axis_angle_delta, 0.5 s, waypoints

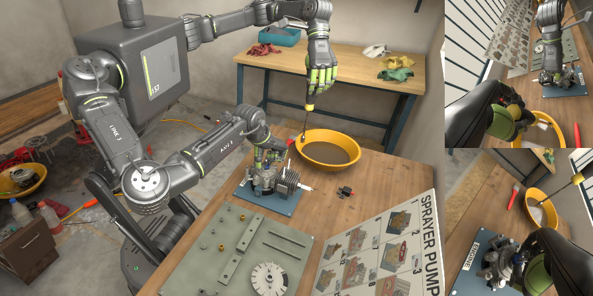R 442 2 911, 8 -14 -99, 31 94 -11, 8, tips 17 31 106, 18 62 108, 6 45 62, -10 43 56, -22 42 51. L 499 201 1100, 1 0 -100, -46 89 0, 22, tips 16 -29 124, 22 -64 125, 4 -66 125, -13 -61 121, -28 -62 109. Base. Camera 627 -635 1476, -37 71 -60, 89 45 -2

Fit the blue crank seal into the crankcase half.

right position: -0.2 0.0 0.0; rotation: 0.51 0.86 0.00 5.7; gripper: 0.0; thumb: 0.0 0.4 -0.3; index: 0.1 -0.6 -0.2; middle: 0.0 0.0 0.1; ring: 0.0 0.0 0.0; little: 0.1 0.0 0.0
left position: 0.0 0.0 0.1; gripper: 0.7; thumb: 0.3 -2.5 -0.9; index: -0.1 1.5 -0.5; middle: 0.0 1.0 -0.4; ring: 0.0 -0.1 0.0
base: 0.0 0.0 0.0
